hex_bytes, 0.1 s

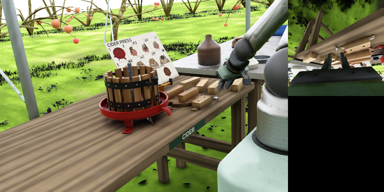R 291 371 1176, -21 77 60, -94 2 -35, 27. Base. Camera 445, -3 30 95, 99 10 0

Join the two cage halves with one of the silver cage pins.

80A7F380D800801815C16800800800
